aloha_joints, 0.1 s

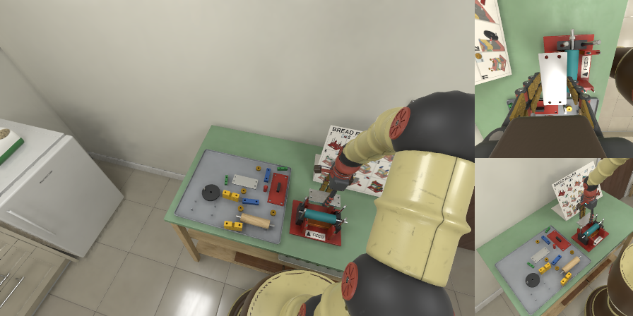R joints 26 10 36 102 0 31 82, 465 -213 156, 0 -1 -100, -95 31 0, 57. Torso joints 349. Base. Camera 52 184 974, 62 -4 -79, -6 -100 0
[0.456, 0.173, 0.631, 1.788, -0.007, 0.543, 1.434, 0.43, 0.349, 0.000, 0.000, 0.000]

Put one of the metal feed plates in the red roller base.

[0.457, 0.205, 0.656, 1.778, -0.007, 0.491, 1.433, 0.36, 0.349, 0.000, 0.000, 0.000]
